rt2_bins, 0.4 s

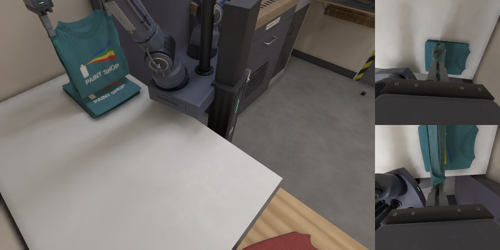R 373 143 380, -8 2 -100, 97 -21 -8, 7. L 422 380 380, -8 2 -100, 97 -21 -8, 6. Base. Camera -413 790 756, 34 -57 -75, -85 -52 0

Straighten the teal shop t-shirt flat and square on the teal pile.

0 97 135 126 129 126 128 240 96 135 127 128 128 128 242 128 128 128
